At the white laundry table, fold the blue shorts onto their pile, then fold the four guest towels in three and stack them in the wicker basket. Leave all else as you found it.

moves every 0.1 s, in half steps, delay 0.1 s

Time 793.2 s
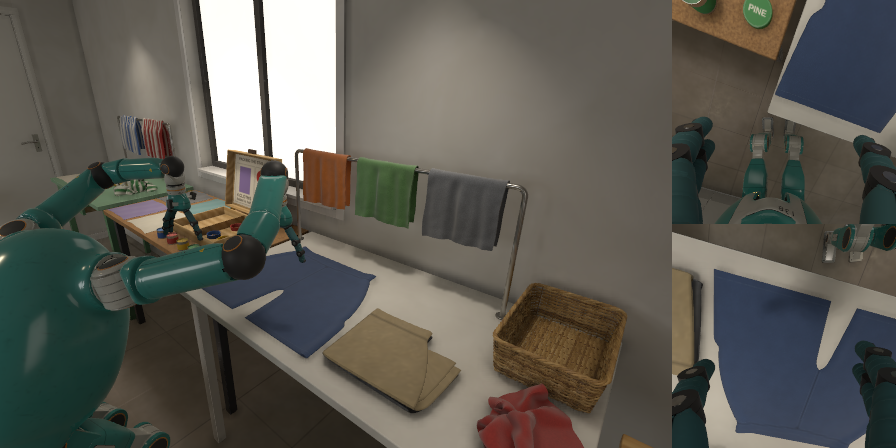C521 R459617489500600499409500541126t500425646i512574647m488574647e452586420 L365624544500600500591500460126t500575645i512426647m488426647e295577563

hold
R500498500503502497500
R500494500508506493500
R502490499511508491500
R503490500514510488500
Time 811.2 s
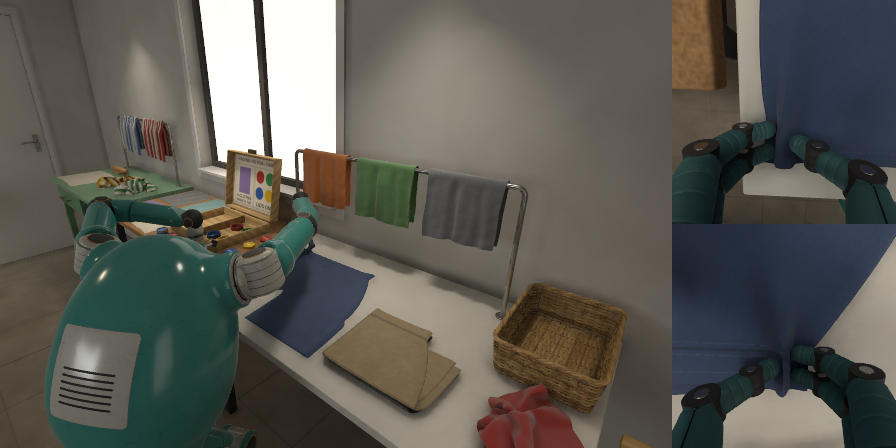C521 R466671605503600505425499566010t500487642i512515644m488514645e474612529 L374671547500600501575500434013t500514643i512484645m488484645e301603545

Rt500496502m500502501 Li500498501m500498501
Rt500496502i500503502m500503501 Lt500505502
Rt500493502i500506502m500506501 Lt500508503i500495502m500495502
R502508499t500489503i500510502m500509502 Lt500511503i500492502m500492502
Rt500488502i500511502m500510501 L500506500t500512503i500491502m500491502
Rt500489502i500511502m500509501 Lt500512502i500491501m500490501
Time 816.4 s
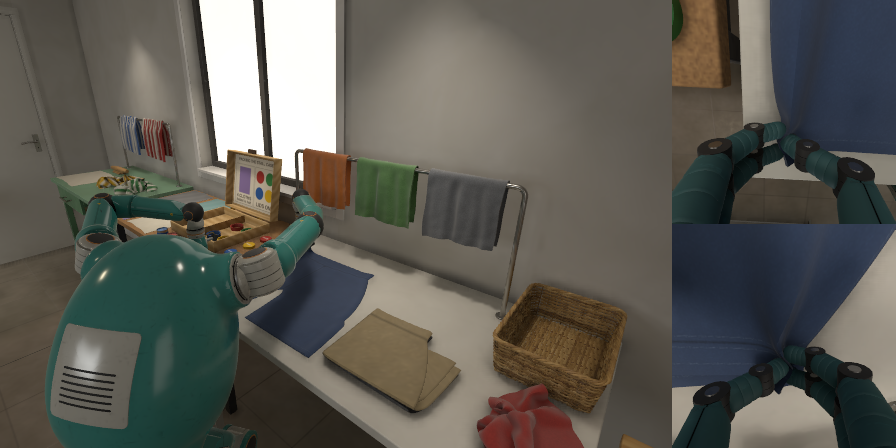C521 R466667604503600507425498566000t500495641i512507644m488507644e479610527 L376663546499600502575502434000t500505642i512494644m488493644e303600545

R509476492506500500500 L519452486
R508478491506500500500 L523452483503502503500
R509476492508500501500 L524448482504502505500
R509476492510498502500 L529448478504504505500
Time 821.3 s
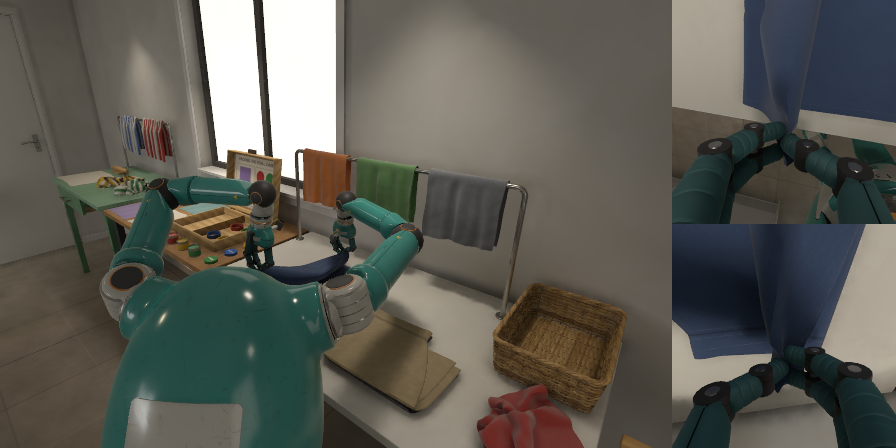C521 R506651562496595531416480550000t500496641i512507644m488507644e549604482 L444626482486599510578517440000t500505642i512494644m488493644e380574495

hold
hold
hold
hold
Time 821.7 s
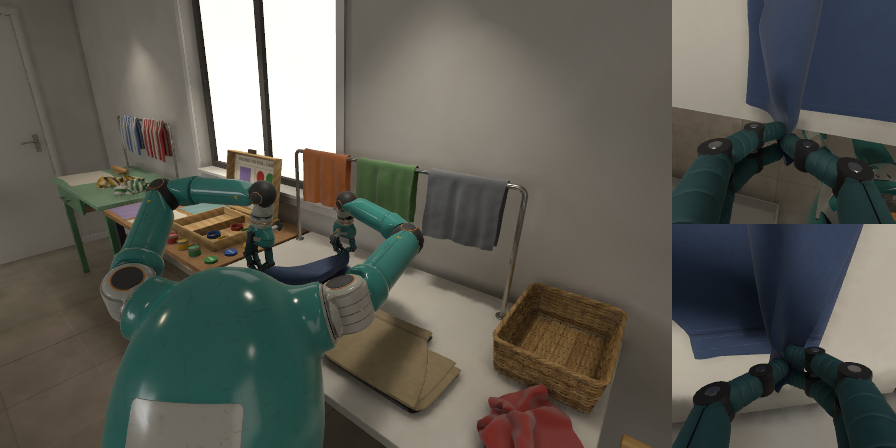C521 R506652562496595531416480550000t500496641i512507644m488507644e550604482 L444626482486599510578517440000t500505642i512494644m488493644e381574494

hold
hold
hold
hold
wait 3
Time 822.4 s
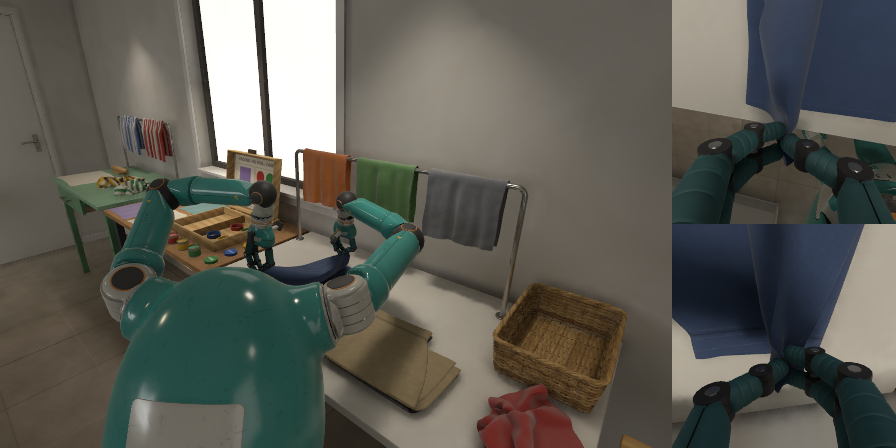C521 R507651562496595531416480550000t500496641i512507644m488507644e550604482 L444626482486599510578517440000t500505642i512494644m488493644e381574494

hold
R504502499502498506500 L511504491501498502500
R510504497505496512500 L524510482503494503500
R515506495509496516500 L532516475503492503500
R516506494510496518500t500521487 L535520473504492502500
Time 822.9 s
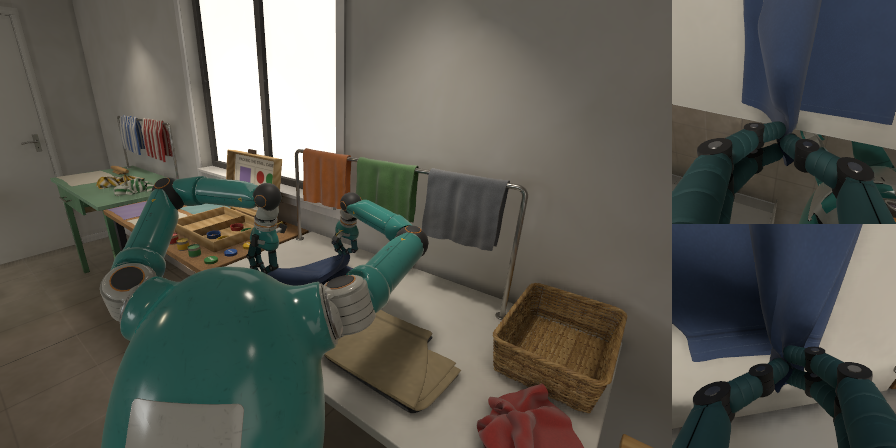C521 R508652562490594533416474548000t500496641i512507644m488507644e553605480 L448628479485598511579519442000t500505642i512494644m488493644e385574494

R516508494510494521500m500481490 L536522472505492503500
R516510494510492523500 L538524470504492505500
R518510493511492525500 L541530470504490505500
R517510496512492526500i500481490 L541532470505488503500
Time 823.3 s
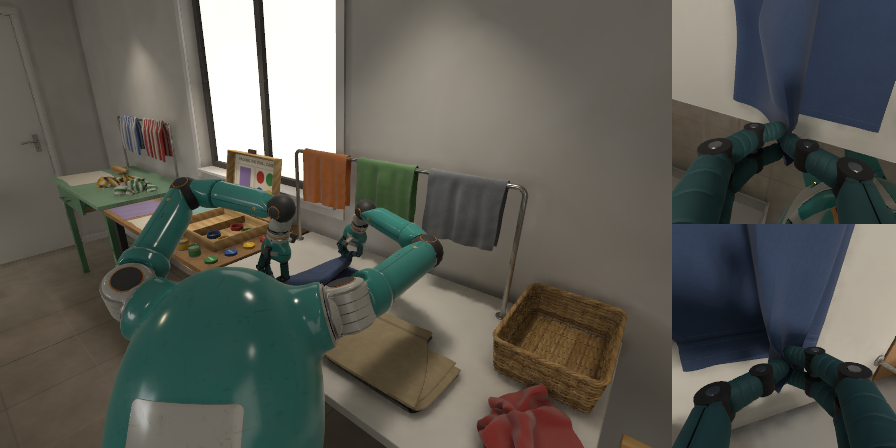C521 R511654561473588539420457541000t500496641i512507644m488507644e561609473 L456633473481597513582523448000t500505642i512494644m488493644e397574494

R516512494512492526500 L538536470505488503500
R516514494512494526500 L536538472505488503500
R515514495513494528500 L533540474505490503500
R515514495513494528500 L533542477505490503500e558510484
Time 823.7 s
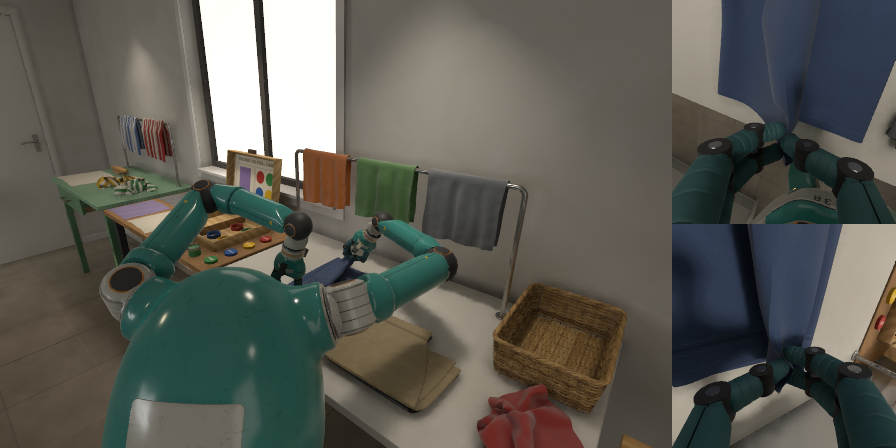C521 R514656560454577545429438533000t500496641i512507644m488507644e569614465 L464641467477596515586528457000t500505642i512494644m488493644e411575492

R515514495514496525500 L531546478504490505500e557512483
R513516497514496525500 L529548478504490505500i500520490
R510516497514496525500 L526548481505490503500
R510514497512496524500 L523548483505490503500
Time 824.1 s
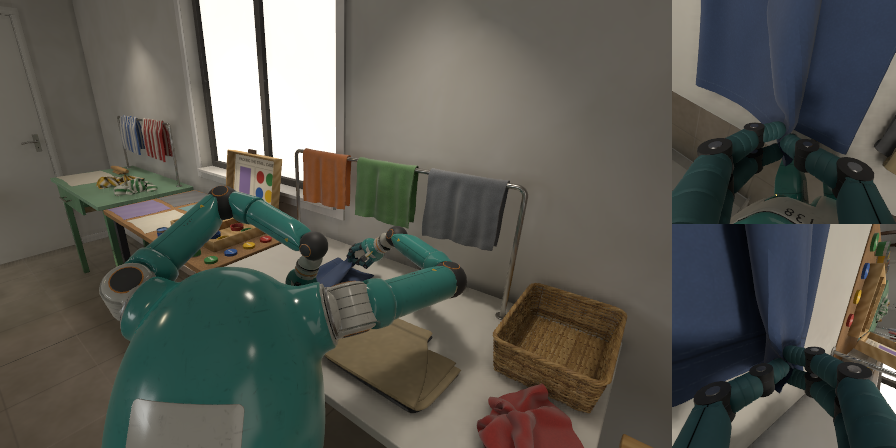C521 R516659559439561550442422523000t500496641i512507644m488507644e573621458 L470651462472595517588532465000t500505642i512494644m488493644e423578489

R510514497511496522500 L519546486505492503500i500520489m500520490
R507514499510498521500 L515542487504492502500
R504512499507498518500 L512538490504494502500
R504510499507498515500 L510532494503496503500
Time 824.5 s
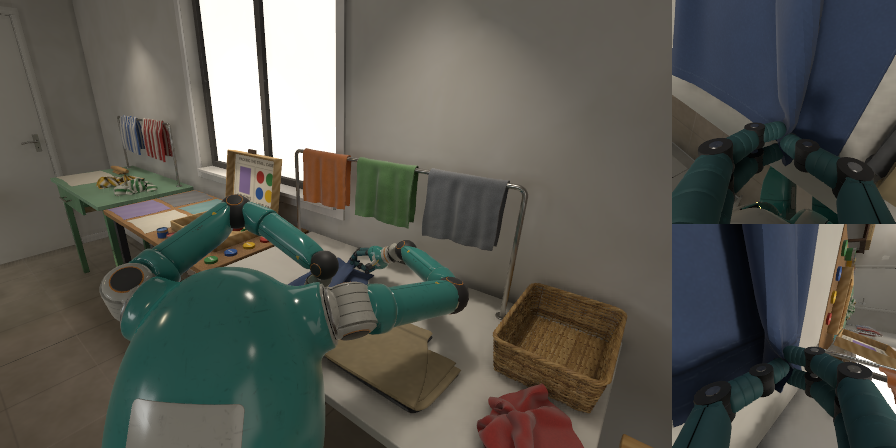C521 R518662558429546554455412515000t500496641i512507644m488507644e574631454 L474661459469593518589536472000t500505642i512494645m488493644e432584486

L507518496501496502500
hold
hold
hold
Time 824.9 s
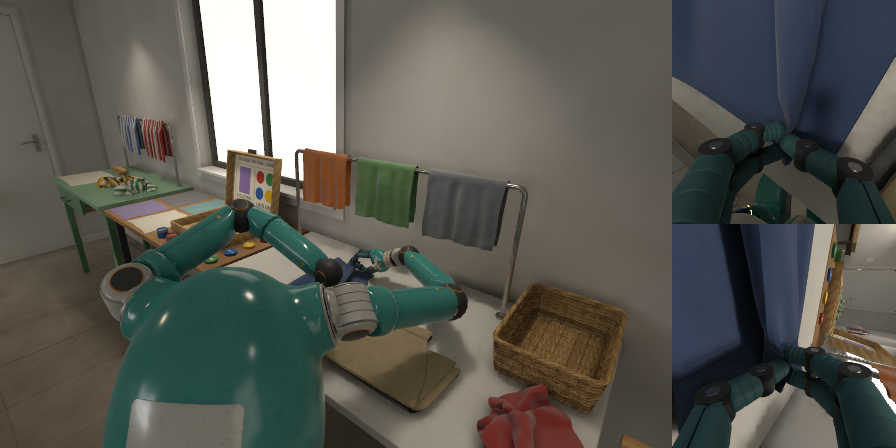C521 R518663558427541554459410513000t500496641i512507644m488507644e574635453 L476664459467593518589537474000t500505642i512494645m488493644e435586485

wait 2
R500500500 L499500498
hold
Rt500512493i500489495m500488495 Lt500485491i500512494m500512494
Rt500495501i500503500m500503500 Lt500503500i500496500m500497500
Rt500483504i500514502m500514502 Lt500516503i500486502m500486502
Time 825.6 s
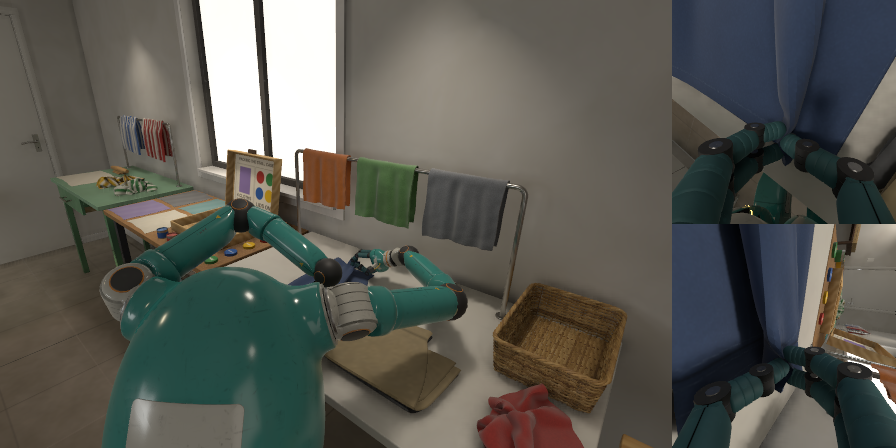C521 R518663558427541554459410513000t500496641i512507644m488507644e574635453 L475664458467593518589537474000t500506642i512494645m488493644e435586485

Rt500480504i500516502m500516502 Lt500518503i500484502m500484502
Rt500481504i500515502m500514502 Lt500517503i500485502m500485502
Rt500492502i500506501m500506501 Lt500507501i500493501m500494501
Rt500499500 Li500498500
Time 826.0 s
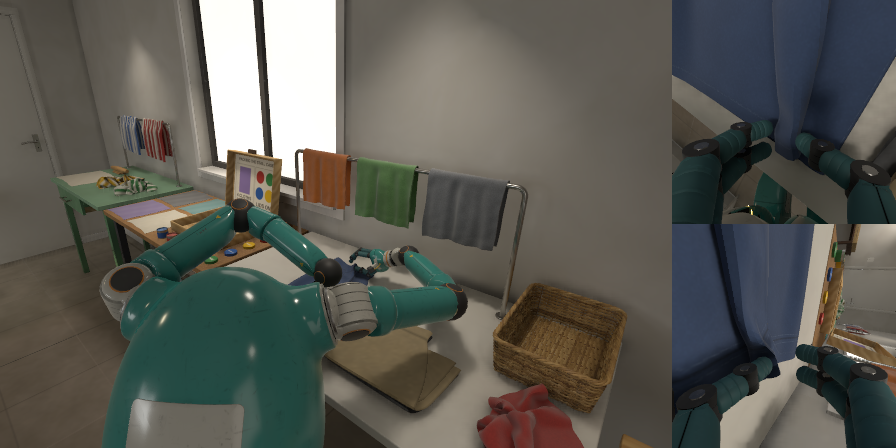C521 R518663558427541554459410513026t500478645i512521646m488521646e574635453 L475664458467593518589537474025t500522645i512480647m488479646e435586485

R502500499t500502500 Lt500499500
R511492488499500498500 L503490497499500498500
R521484479497500497500t500499500 L508480493496502495500t500500499
R529476472496500495500t500499500 L510472494496502493500t500501500
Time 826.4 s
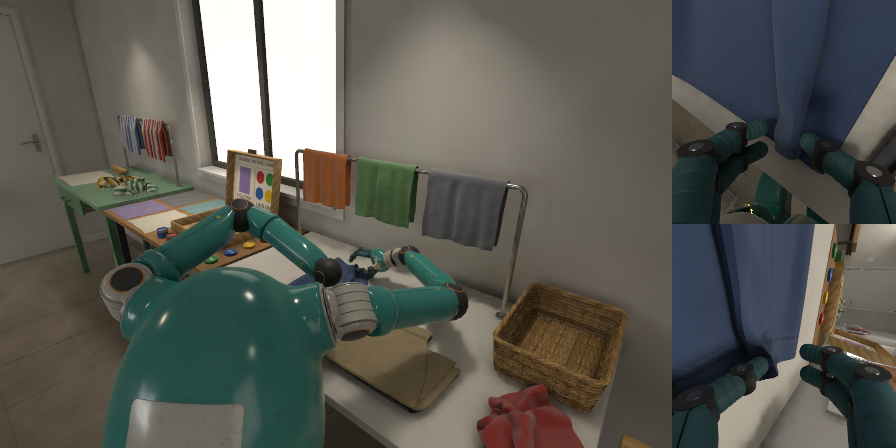C521 R519662557427541554459410513028t500477646i512522646m488522647e575634452 L476664458468593518589536474029t500524646i512477647m488478647e435586485

R534472468495500494500t500496500i500504500m500504500 L509466495496500493500t500504500i500496500m500496500
R534464466494498490500t500494500i500506500m500506500 L506460498495500491500t500506500i500494500m500494500
R530460464491498484500t500497500i500504500m500504500 L504458502494500490500t500504500i500496500m500496500
R527456464487498479500t500495500i500506500m500506500 L501454507492500488500t500505500i500494500m500494500
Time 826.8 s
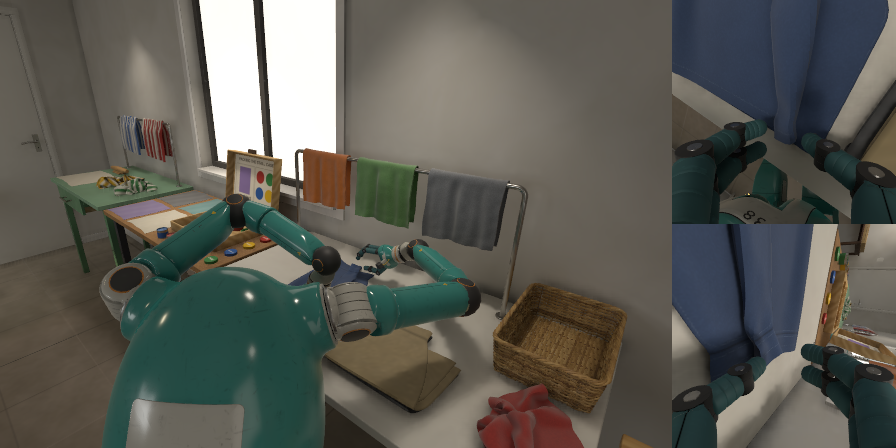C521 R526656551429547552454413516034t500473646i512525646m488525647e580626446 L478656457473595515591530472034t500526645i512475647m488475647e432582485

R523454462486496475500i500504500m500504500 L498452510492500488500i500496500
R519452460485496473500t500496500i500505500m500505500 L496452514492500488500t500504500i500495500m500495500
R511454461486496475500t500497500 L497456515494500490500t500504500
R508460467489496478500t500497500i500503500m500503500 L496462517495500491500i500497500m500497500
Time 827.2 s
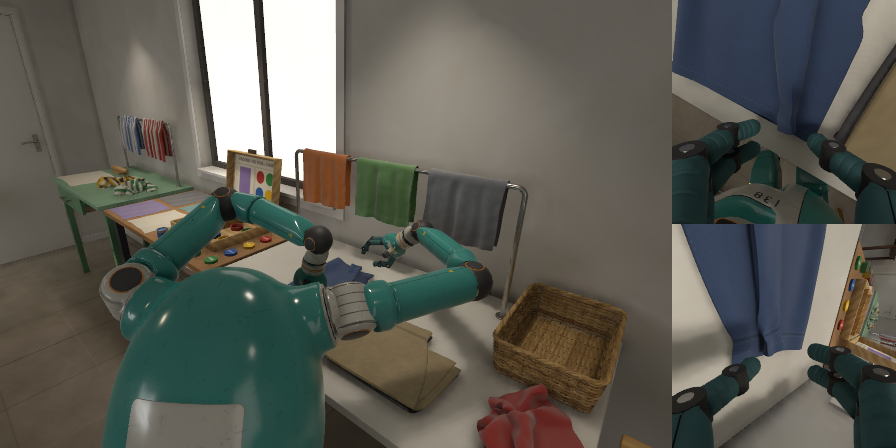C521 R532646542438564546439424523044t500469646i512530647m488530647e583612442 L478646459483598510594520471044t500531645i512470647m488470647e424579488

R505468475491498484500 L495468515495500491500
R502482487495498491500m500501500 L498482510i500499500
R502494496 L500494503
hold
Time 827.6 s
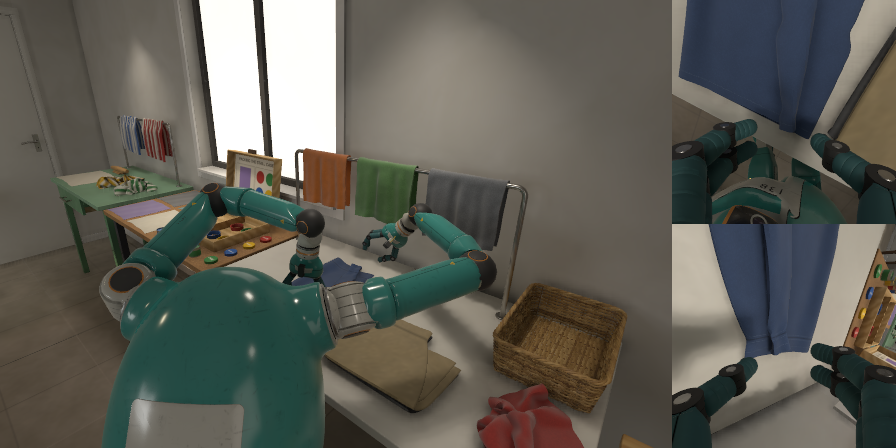C521 R533640536446574540429434526049t500466646i512533646m488533647e583605441 L477639462489599507595513470050t500534645i512467647m488467647e417577490

hold
R486500502495502494500t500498500i500502500m500502500 L503500510499500496500t500502500i500498500m500498500
R473500502491502489500t500496500i500504500m500504500 L505502522498500494500t500504500i500496500m500496500
R466500503488502486500 L505502527496500493500
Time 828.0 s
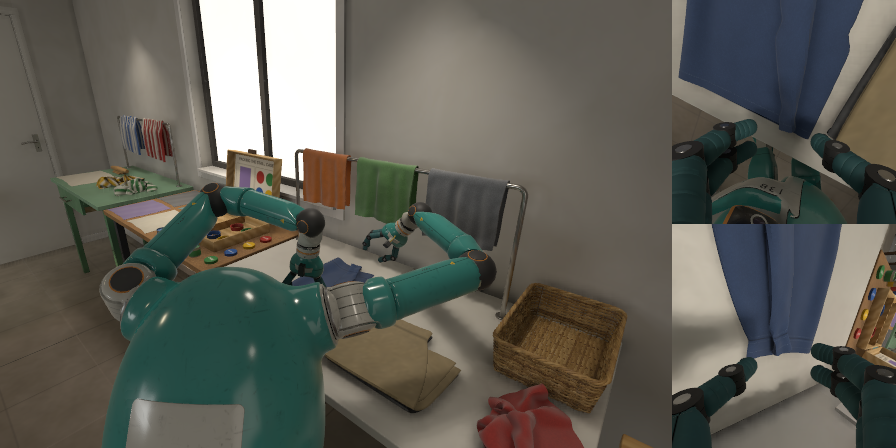C521 R532640536448576539428436527050t500466646i512533646m488533647e582605442 L478639463490599506595512470050t500534645i512467647m488467647e417577491

R466502503486504483500t500496500i500504500m500504500 L508504528497500490500t500504500i500496500m500496500
R464504504484504482500t500496500i500504500m500504500 L509506529497500487500t500504500i500496500m500496500e474508512
R461506504485504479500t500496500i500504500m500504500 L510508531495500485500t500504500i500496500
R459508504483504477500t500495500i500505500m500505500 L509508532495498485500t500505500i500495500m500495500
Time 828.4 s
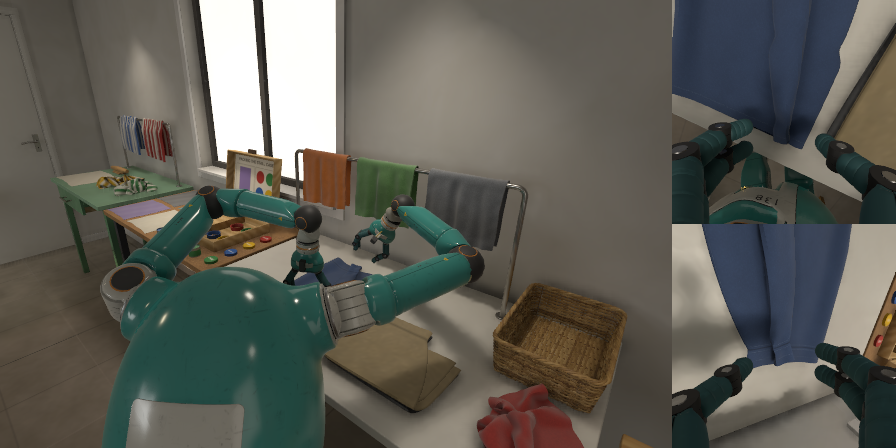C521 R525640537458585532422448535059t500461646i512537646m488537647e578606451 L479640469497600504595504470059t500539645i512463647m488462647e412580493

R459510504480504477500 L510512531494498487500
R463512506479506476500t500494500i500506500m500506500 L510514531495500485500t500506500i500494500m500494500
R464514504481506474500t500496500i500504500m500504500 L508516528494500484500t500504500i500496500m500496500
R466516503481504474500t500493500i500507500m500507500 L507516526494500484500t500507500i500493500m500493500
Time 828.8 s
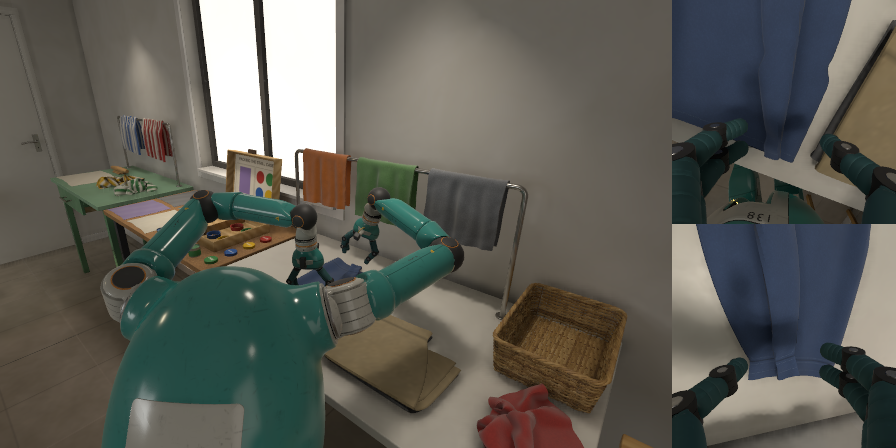C521 R517643537475595520416469544068t500457646i512542647m488542647e570605464 L482643475507600499595493471069t500543645i512458647m488458647e407584497

R470518505479504473500t500497500i500504500m500504500 L507518520494500484500t500503500i500496500m500496500
R475520505479506473500t500493500i500507500m500507500 L506520516496500483500t500507500i500493500m500493500
R479522503479506473500t500497500i500504500m500504500 L503522513496498483500t500503500i500496500m500496500
R484522500481504474500t500492500i500507500m500508500e445488540 L502522511494498484500t500508500i500492500m500493500
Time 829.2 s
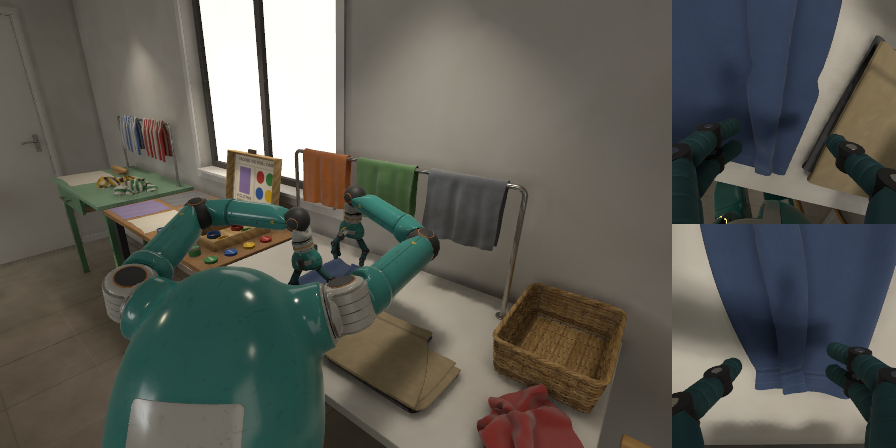C521 R511647538496600505414494550080t500451646i512548647m488548647e557605476 L484647480520598495594480471080t500549645i512452647m488452647e400591499

R490522501482504476500t500497500i500503500m500503500e446480536 L501522507494500484500t500503500i500497500m500497500
R494524502485502479500t500493500i500507500m500507500e456486525 L500524503497500487500t500507500i500493500m500493500
R498526501488500484500t500498500i500502500m500502500e466494519 L500524500497500490500t500502500i500498500m500497500
R498528501493500485500t500494500i500506500m500506500e474492512 L502526499498500491500t500506500i500494500m500494500
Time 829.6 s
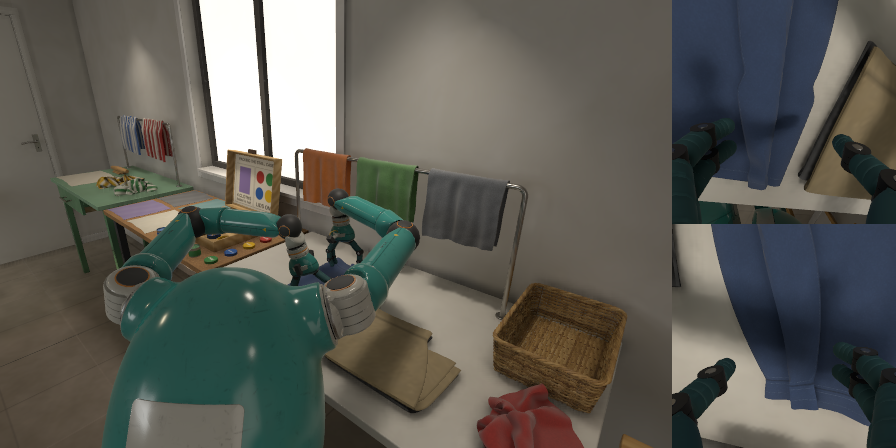C521 R509652538514599491416516551092t500445646i512554647m488554647e546602484 L484652481531595491591468473092t500555645i512446647m488446647e394598501

R498532501494500487500t500498500i500502500m500502500e475492511 L502530499498500491500t500502500i500498499m500498499
R498530501494500490500t500495500i500506500m500505500e477490510 L500528497498500491500t500505500i500495500m500495500
R497532500494500490500i500503500e477494510 L500528497498500494500t500503500
R500528500494500490500t500495500i500505500m500505500 L502524499498500494500t500505500i500495500m500495500
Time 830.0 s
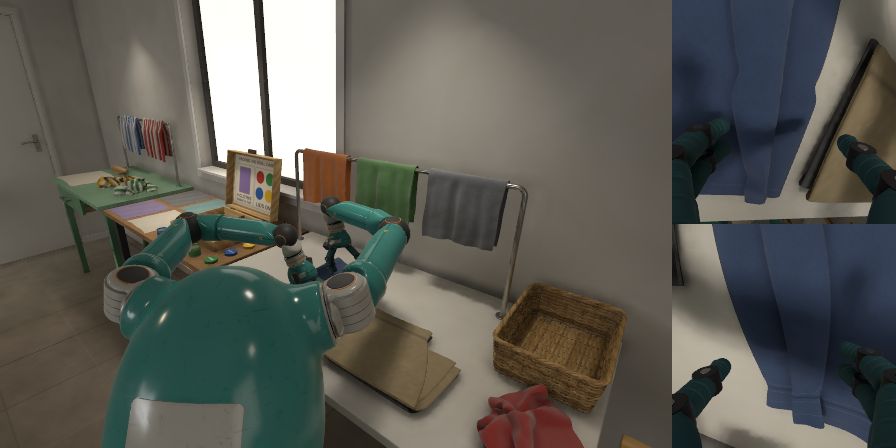C521 R509658538524596486418528550101t500440646i512558647m488558647e540600487 L485657481537592489588461474101t500560646i512442647m488442647e391603502

R498520501496500493500 L503518497498500494500t500503500
R500512500497500497500 L502512499
R500506500499500498500
hold
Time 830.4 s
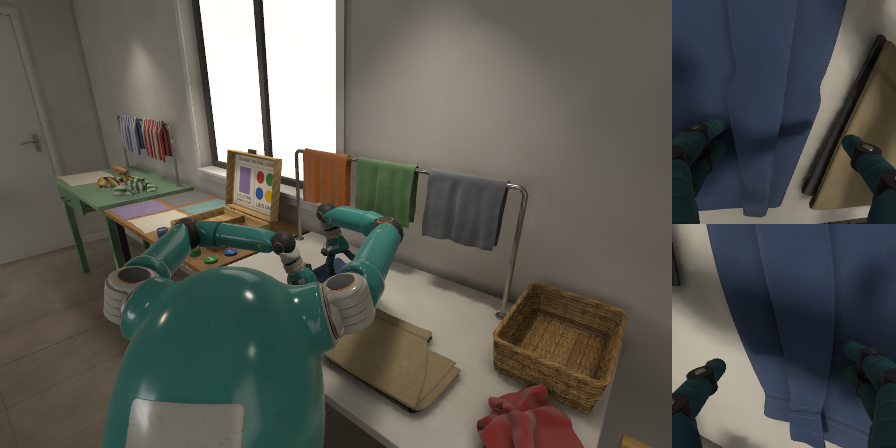C521 R509663538529594482420534549110t500436646i512563647m488563647e536601488 L485662480540591488587458475110t500564646i512437647m488437647e389607502

R500500500
R501500502
R509502511 L500502500502500499500
R518504521 L500504500
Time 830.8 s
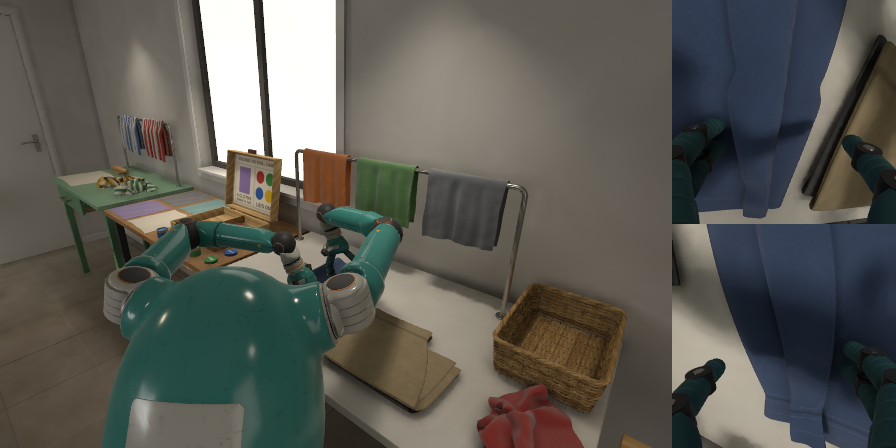C521 R509663538529594482420534549110t500435646i512563647m488563647e536602488 L485662480540591488587458475110t500564645i512437647m488437647e389607502

R522504523 L500506500
R520504520
R517504517 L502502499
R515504514 L502502499
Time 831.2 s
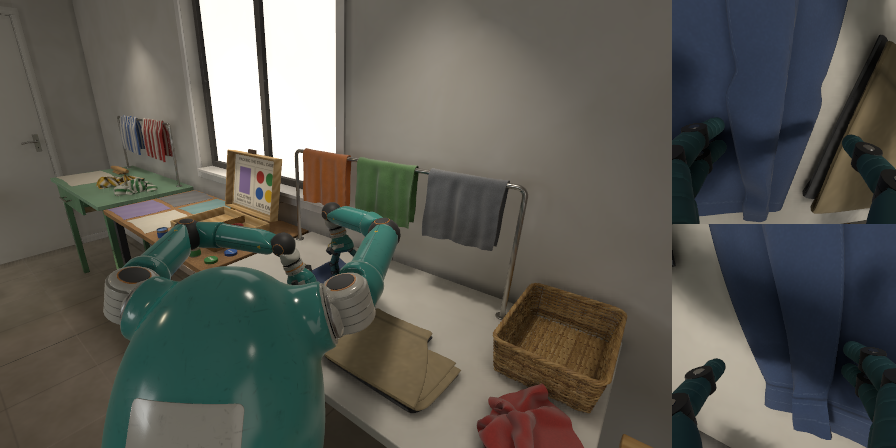C521 R513664543529594482420534549110t500435646i512563647m488563647e535602489 L485663480541591488587458474110t500564646i512437647m488437647e389608502

R512502511 L503502497
R510500505 L506500498
R510500499 L509500498
R513500497 L510500497i500501500m500501500
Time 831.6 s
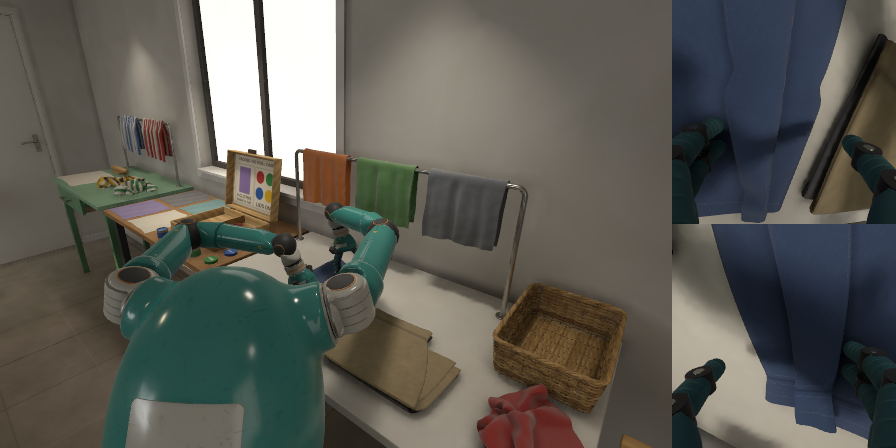C521 R516664545529594482420534549111t500435646i512563647m488563647e534603490 L486663480540591488587458474111t500564645i512436647m488436647e390608502

R513500494 L513500497
R515500493 L513500497
R513500491 L513500497m500501500
R512498492 L510500497
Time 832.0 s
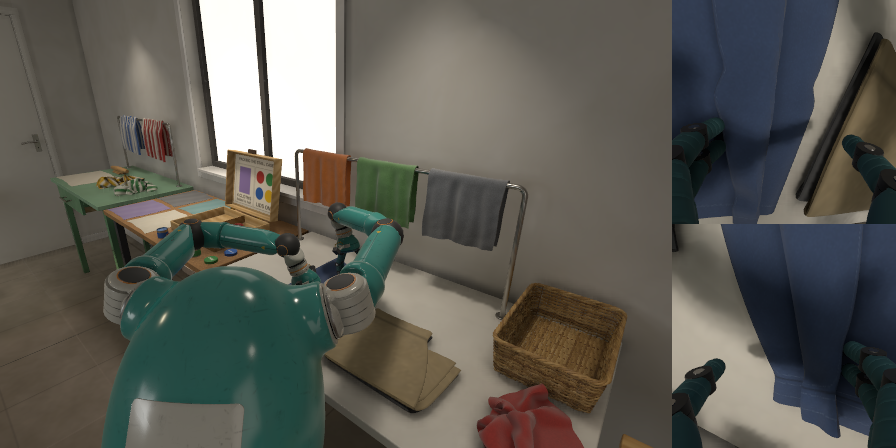C521 R519664543529594482420534549111t500435646i512563647m488563647e537603488 L489663479540591488587458474110t500564645i512437647m488437647e393608502

R510498494 L510498497m500501500
R510496494 L509496498
R509494495 L509494498
R509490495 L510492497
